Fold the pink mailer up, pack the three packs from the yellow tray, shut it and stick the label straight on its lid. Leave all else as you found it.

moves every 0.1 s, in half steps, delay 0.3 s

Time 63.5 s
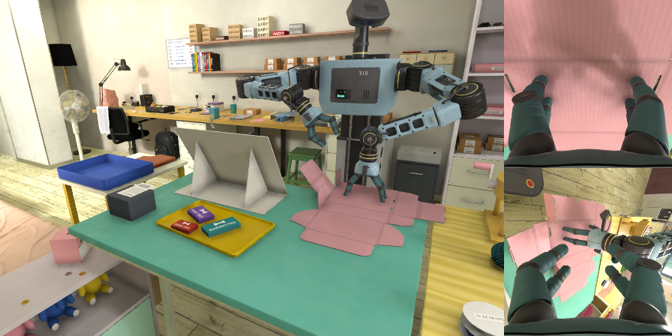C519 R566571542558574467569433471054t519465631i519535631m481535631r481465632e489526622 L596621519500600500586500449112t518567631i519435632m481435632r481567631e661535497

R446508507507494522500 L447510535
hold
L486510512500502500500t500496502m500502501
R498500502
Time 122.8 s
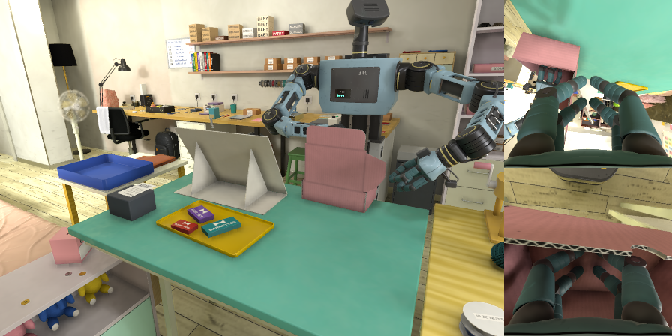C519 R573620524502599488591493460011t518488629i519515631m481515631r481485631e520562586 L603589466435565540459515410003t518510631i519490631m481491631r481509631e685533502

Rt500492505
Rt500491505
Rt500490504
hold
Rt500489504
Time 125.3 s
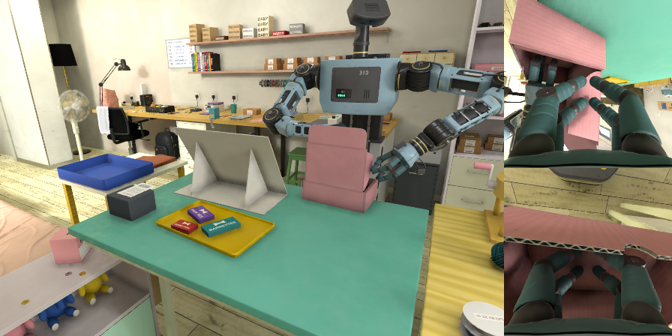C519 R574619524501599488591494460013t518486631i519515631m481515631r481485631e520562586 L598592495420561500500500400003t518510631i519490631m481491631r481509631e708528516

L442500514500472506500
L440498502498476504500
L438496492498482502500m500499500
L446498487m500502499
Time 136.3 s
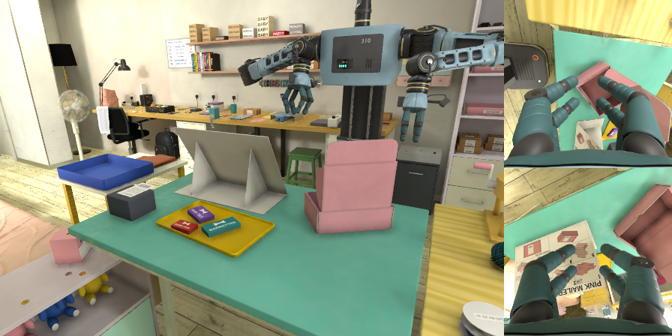C519 R537542542485596477564492424034t518475631i519525631m481526631r481475631e495510608 L618557486487597479460475412026t518521631i519479631m481479631r481521631e700494509

hold
hold
hold
hold
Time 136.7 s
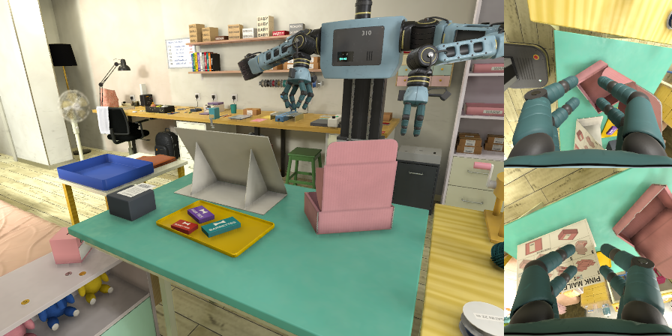C519 R537539542485596478564492424034t518475631i519525631m481526631r481475631e495505609 L618554486487597479460475412026t518521631i519479631m481479631r481521631e700490509

L502498504 B502498502
B507492511
B515483525
B525474540
B533466551
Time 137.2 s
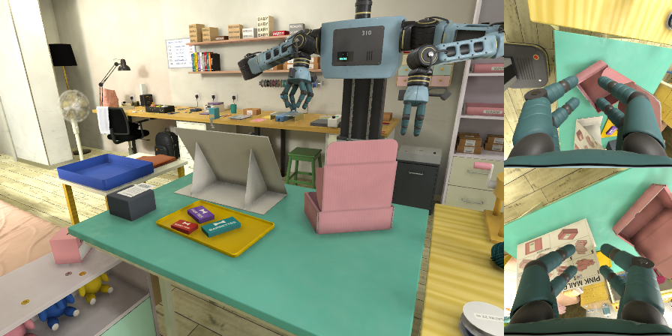C519 R537539541485596477565492424034t518475631i519525631m481526631r481475631e493505607 L618554486487597479461475411026t518521631i519479631m481479631r481521631e700490510

B540460561
B545455568
B548453572
B548453573
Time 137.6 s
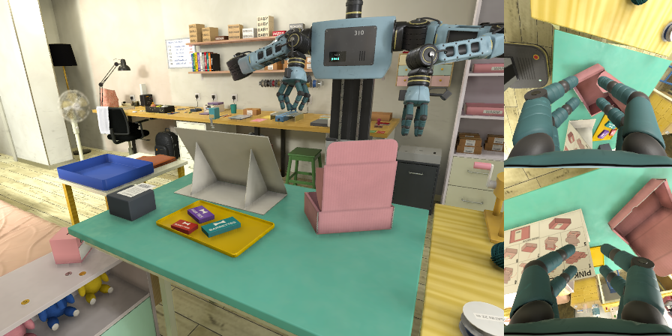C519 R529539526489596475575492434034t518475631i519525631m481526631r481475631e477505586 L617554483490597477473475407026t518521631i519479631m481479631r481521631e695490517

B546455571
B543458566
B537462558
B530469547
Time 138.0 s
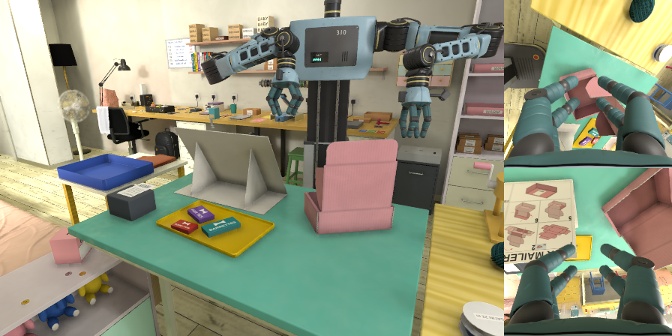C519 R521539501494596474587492451034t518475631i519525631m481526631r481475631e459505549 L617554477495597476493476403026t518521631i519479631m481479631r481521631e686490527

B522477535
B513487520
hold
hold
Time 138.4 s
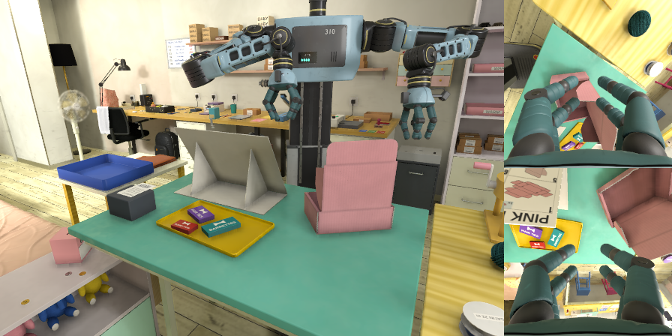C519 R519539483498596473593492463034t518475631i519525631m481526631r481475631e451505522 L617554473499597475507476403026t518521631i519479631m481479631r481521631e679490533

hold
hold
hold
hold
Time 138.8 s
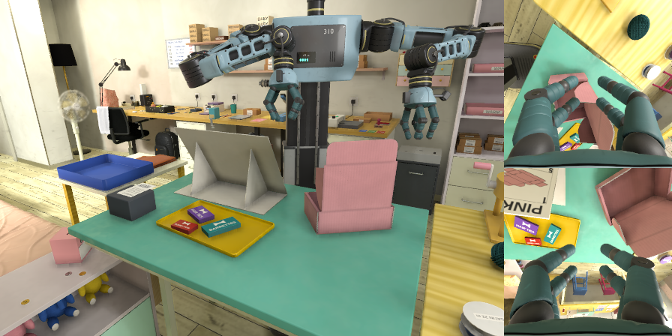C519 R520539482498596473593492465034t518475631i519525631m481526631r481475631e450505520 L618554473499597475508475403026t518521631i519479631m481479631r481521631e678489534

hold
hold
hold
R469522481504510498500t500491500i500509500m500508500r500491500
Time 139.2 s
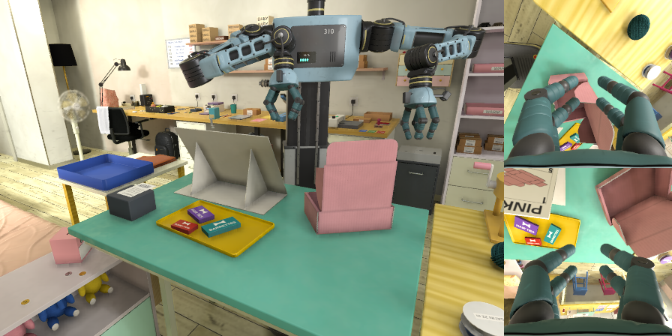C519 R520539482498596473593492465034t518475631i519525631m481526631r481475631e451505520 L618554473499597475508476403026t518521631i519479631m481479631r481521631e678490533

R437548456508520496500t500482500i500518500m500517500r500482500
R408572439512530494500
R396582437514534494500
R392590443514536494500
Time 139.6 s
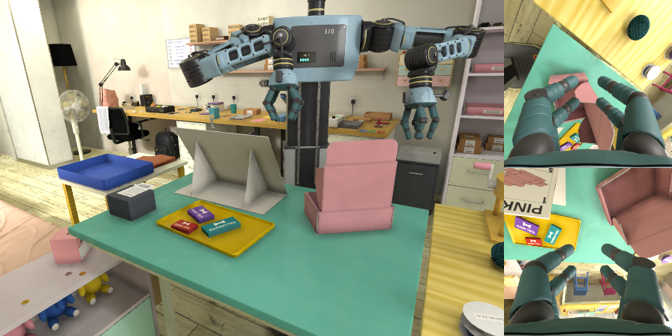C519 R517541480498597475592492461049t518467632i519532631m481532632r481468632e449505522 L618554473498597475508475403026t518521631i519479631m481479631r481521631e678490534

R393594449512536494500
R395600459512536494500
R397606467512536494500
R397610475514536496500
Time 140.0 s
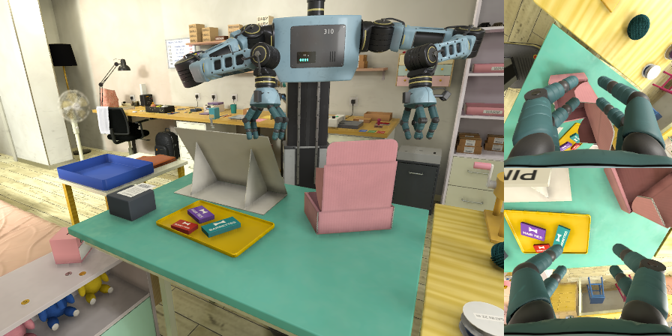C519 R501555470497599483583493444069t518457631i519543631m481542631r481458631e444506528 L618554473499597475508475403026t518521631i519479631m481479631r481521631e678490534

R398614483514536496500
R404618489512536496500
R410622496512534494500
R420628498510530496500
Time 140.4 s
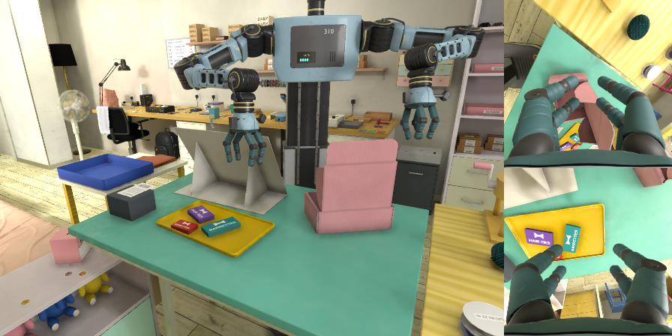C519 R487569465498600491572495431069t518457631i519543631m481542631r481457631e443507532 L618554473499597475508475403026t518521631i519479631m481479631r481521631e678490534

R434634500508524496500
R454640501506518498500
R472638503
R488604504
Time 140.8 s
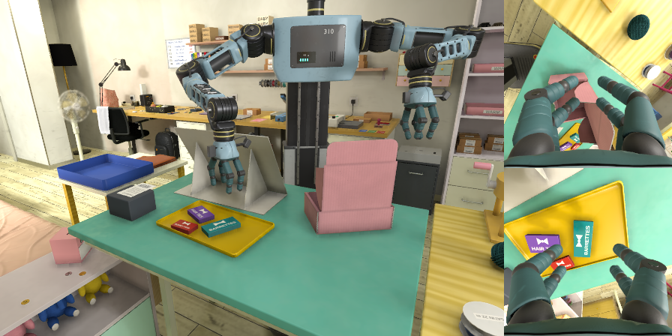C519 R474588464499600498559499419070t518457631i519543631m481542631r481457631e444511533 L618554473499597475508475403026t518521631i519479631m481479631r481521631e678490534

hold
hold
hold
hold
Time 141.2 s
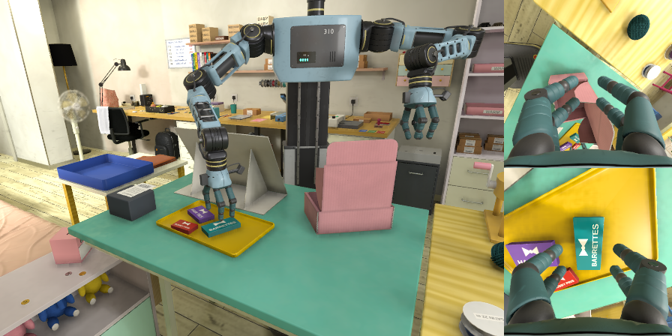C519 R469608464500600501554500416070t518457631i519543631m481542631r481457631e451520531 L618554473499597475508475403026t518521631i519479631m481479631r481521631e678490533

R500500502
R500504502e502496494
R502528502
R502550502t500505500i500496500m500496500r500504500
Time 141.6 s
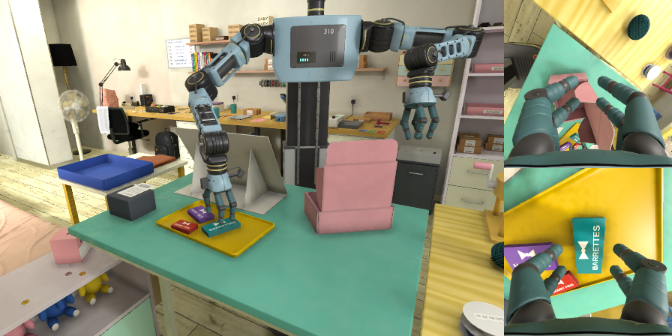C519 R469609464500600500554500416070t518457631i519543631m481542631r481457631e452520531 L618554473499597475508475403026t518521631i519479631m481479631r481521631e678490534

R502560502t500503500i500495500
R500550502t500504500i500496500
R500532502t500503500i500494500m500495500r500505500
Rt501500500i500499500m500500499r500500499
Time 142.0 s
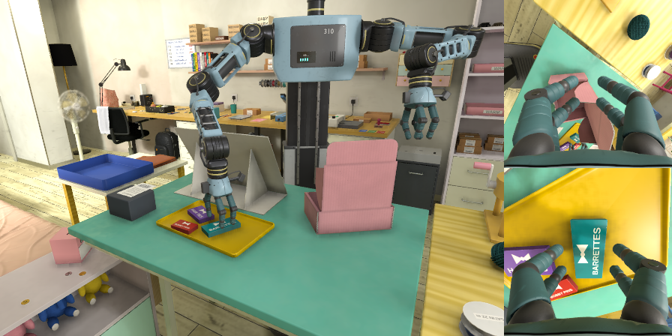C519 R469615464500600500554500416064t518460631i519540631m481540631r481459631e455522529 L618554473499597475508475403026t518521631i519479631m481479631r481521631e678489533

Rt501500500m500500499r500501500
Rt500505500i500495500m500495500r500505500
Rt500505500i500495500m500495500r500505500
Rt500505500i500495500m500495500r500505500
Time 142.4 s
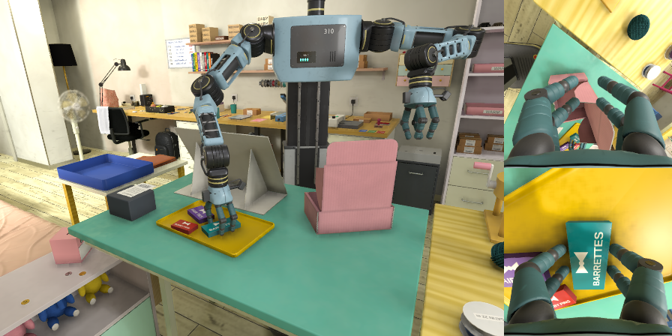C519 R469619464500600500554500416059t519462631i519537631m481538631r481462631e457524528 L618554473499597475508475403026t518521631i519479631m481479631r481521631e678489533

Rt500505500i500495500m500495500r500505500
Rt500500499i500499500m500495500r500505500
Rt500502499i500496499r500504499
Rt500506498i500490498m500490498r500509498
Rt500511498i500484497m500485497r500515497
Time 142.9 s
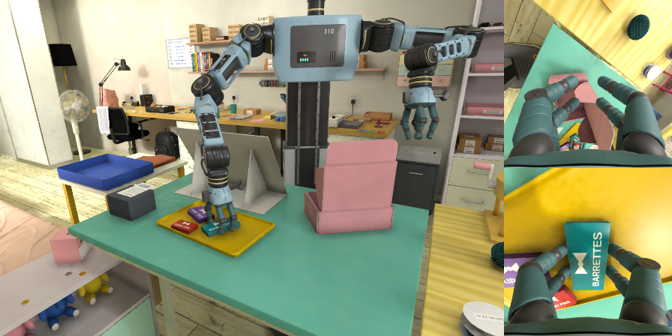C519 R469619464500600500554500416051t519467631i519534631m481533631r481467631e457524528 L618554473499597475508475403026t518521631i519479631m481479631r481521631e678489534

R500496502i500484497m500484497r500515497
R500478502m500485497r500515497
R500456502
R500438502
R500432502500502500500
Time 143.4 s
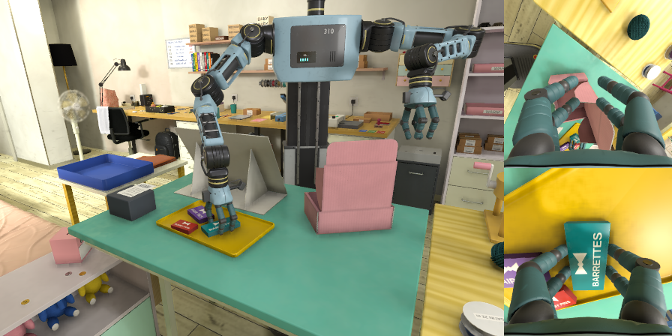C519 R469619464500600500554500416048t519468630i519532631m481532631r481468631e457524529 L618554473499597475508475403026t518521631i519479631m481479631r481521631e678489534

R500448502
R500468502
hold
hold
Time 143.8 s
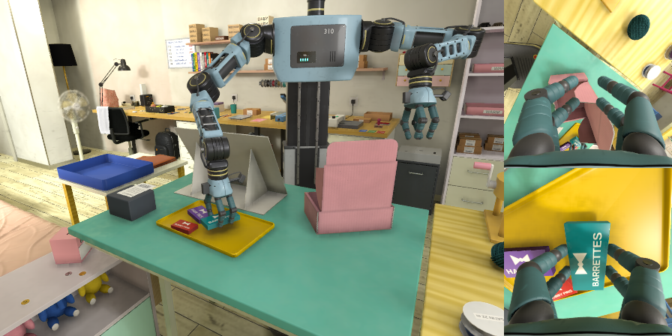C519 R469611464500600500554500416048t519468630i519532631m481532631r481468631e452520531 L618554473499597475508475403026t518521631i519479631m481479631r481521631e678489534

hold
hold
hold
hold
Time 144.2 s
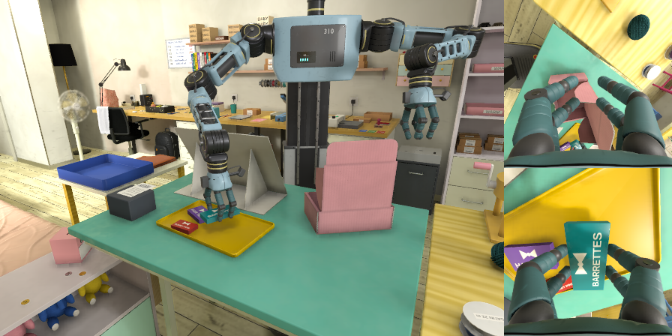C519 R469608464500600500553500415048t519468630i519532631m481532631r481468631e451519531 L618554473499597475508475403026t518521631i519479631m481479631r481521631e678489533

R500498502
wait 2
R508454502500504500500
R518410504500508500500
R538378505498510500500
R558370508500512500500
R578376508500512500500
R592380509500514500500e497476480
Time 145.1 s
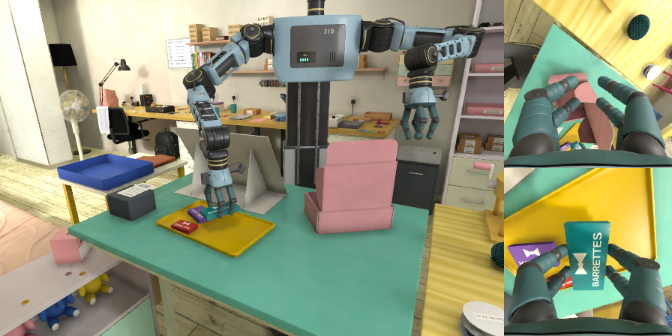C519 R471601464500600500551500414048t519468630i519532631m481532631r481468631e448516532 L618554473499597475508476403026t518521631i519479631m481479631r481521631e678489533

R600386509500514500500
R604388509502514498500
R606392511502512498500
R612396513502512498500
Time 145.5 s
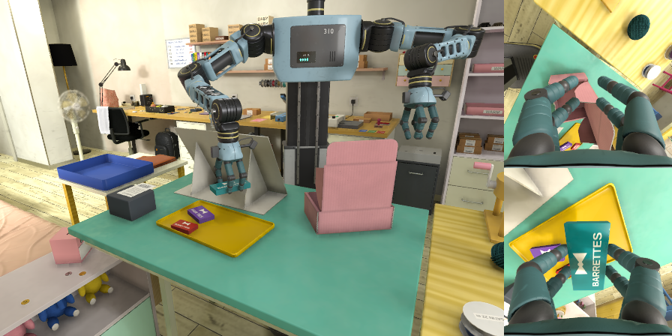C519 R482582465500600499545499411048t519468630i519532631m481532631r481468631e446512531 L618554473499597475508475403026t518521631i519479631m481479631r481521631e678490533

R620408519500514500500
R625422523500514500500
R633440528500514500500
R637458534500514500500
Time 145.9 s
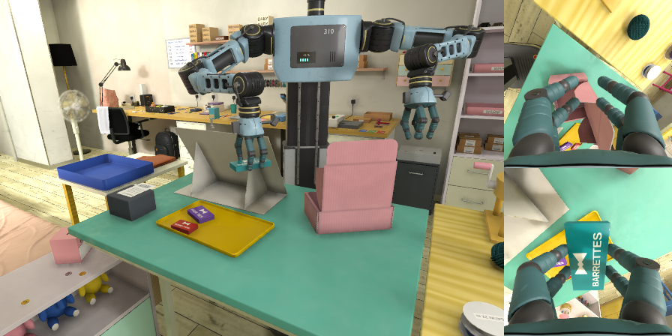C519 R498566467500600500539500408048t519468630i519532631m481532631r481468631e450511524 L618554473499597475508475403026t518521631i519479631m481479631r481521631e678490533

R641476538500514500500
R643490542500514498500e589520450
R645502542500514498500e589506448
R643512544500512498500e593502453
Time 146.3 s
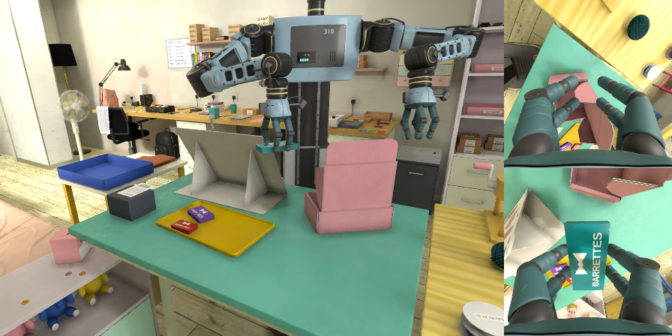C519 R519557470499600500532500405048t519468630i519532631m481532631r481468631e461514516 L618554473499597475508475403026t518521631i519479631m481479631r481521631e678490533

R639526542500514498500
R633542538500514498500
R617566525500514498500
R598592513500514498500
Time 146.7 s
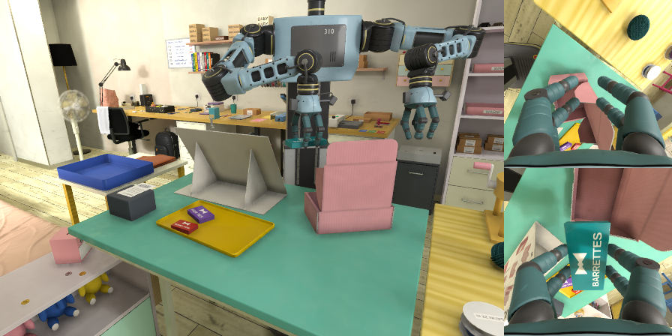C519 R541557477499600500525500403048t519468630i519532631m481532631r481468631e475516509 L618554473499597475508475403026t518521631i519479631m481479631r481521631e678490533

R570616498500514498500
R546632487500514498500
R526642483498514498500
R517646480498512498500
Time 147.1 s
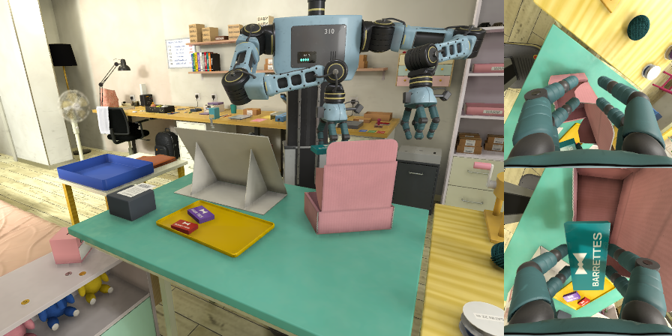C519 R558565480499600500518500402048t519468630i519532631m481532631r481468631e487519507 L618554473499597475508475403026t518521631i519479631m481479631r481521631e678490533

R508650486
R502650490
R498648496
R496638500
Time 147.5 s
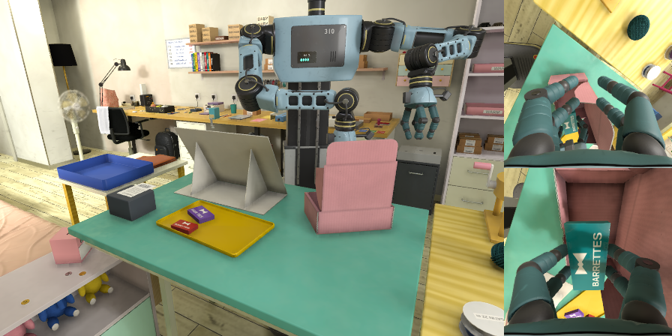C519 R565586478499600501511501401048t519468630i519532631m481532631r481468631e496525511 L618554473499597475508475403026t518521631i519479631m481479631r481521631e678490533

R494612502
R494580504498500500500t500506500i500489498m500489498r500511498
R492548502t500502500i500496500m500496500r500504500
Rt500499500i500501500m500501500r500499500
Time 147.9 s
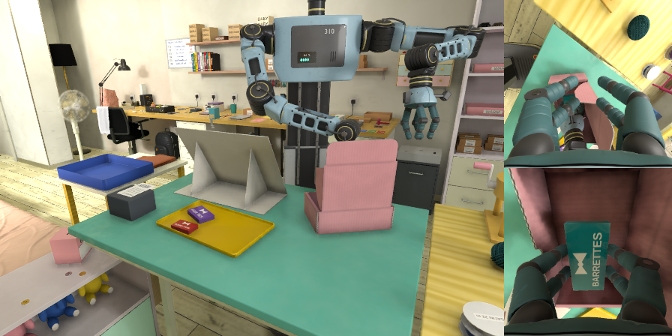C519 R566611476500600501509501400048t519468630i519532631m481532631r481468631e507530516 L618554473499597475508475403026t518521631i519479631m481479631r481521631e678490533

Rt500497500i500503500m500503500r500497500
Rt500496500i500504500m500504500r500496500
hold
Ri500503500m500503500
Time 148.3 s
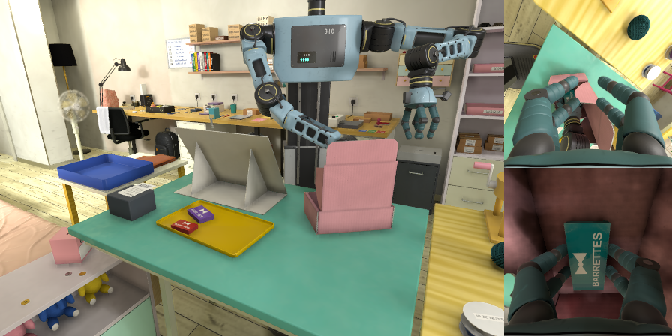C519 R565619476499600500509500400051t519466631i519533631m481533631r481466631e511531518 L618554473499597475508475403026t518521631i519479631m481479631r481521631e678490533

Rr500498500
hold
hold
hold
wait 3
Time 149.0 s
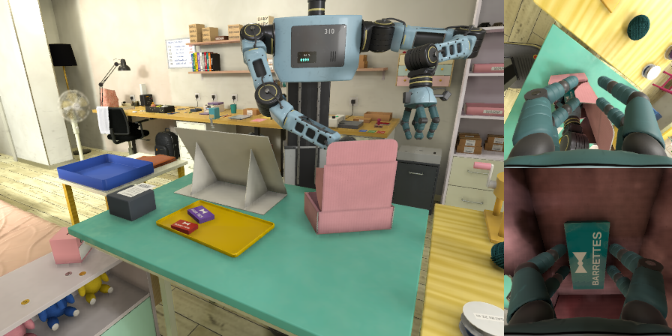C519 R565619476499600500509500400058t519463631i519537631m481537631r481462631e510531518 L618554473499597475508475403026t518521631i519479631m481479631r481521631e678490533

R498450502
R498402502t500494500i500506500m500506500r500494500
R494362506500504498500t500492500i500508500m500508500r500492500e427482470
R490348512500510500500e429476470
R486344518500518500500
R483342522500522500500
R479342523502526502500
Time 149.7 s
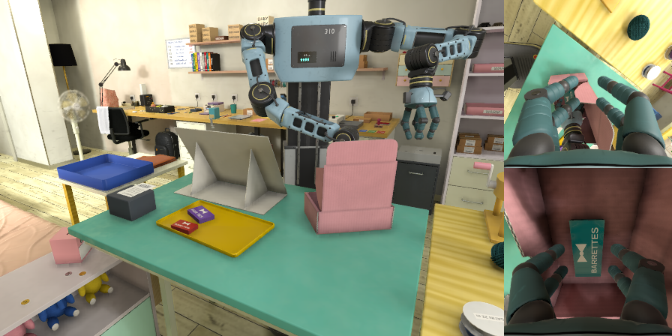C519 R565606476500600500508500400069t519457631i519542631m481543631r481457631e501529515 L618554473498597475508475403026t518521631i519479631m481479631r481521631e678489533

R473344521502528502500
R456352517502530502500
R434364508502532502500e441462478
R402388493500534502500e413444476
